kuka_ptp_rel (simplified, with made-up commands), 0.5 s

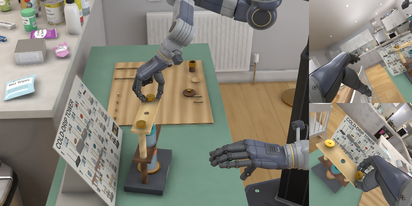R joints 72 101 -94 98 65 -80 85, 491 -431 271, -2 3 -100, 57 -82 -4, 35, tips 15 21 125, 24 72 126, 6 72 125, -10 41 58, -22 41 53. L joints 5 63 -36 38 107 -47 -67, 711 -67 289, 26 -68 -69, -43 56 -71, 96, tips 15 12 123, 21 -106 124, 4 -106 125, -13 -107 122, -28 -104 102. Torso joints 621. Base. Camera 1501 203 1013, -72 -44 -54, -50 86 -3

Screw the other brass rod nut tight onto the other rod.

R: PTP_REL {A1 11.14, A2 -5.81, A3 4.48, A4 -4.25, A5 20.64, A6 21.12, A7 -65.38}
R: GRIP(35.2)
R: SET_index({index_x 0.0, index_y -1.2, index_z -0.8})
R: SET_middle({middle_x 1.0, middle_y -0.5, middle_z 0.0})
R: SET_ring({ring_x -0.2, ring_y 0.1, ring_z 2.9})
R: SET_little({little_x 0.4, little_y -1.9, little_z 5.1})
L: PTP_REL {A1 -0.07, A2 0.05, A3 0.07, A4 -0.24, A5 0.09, A6 -0.06, A7 -0.17}
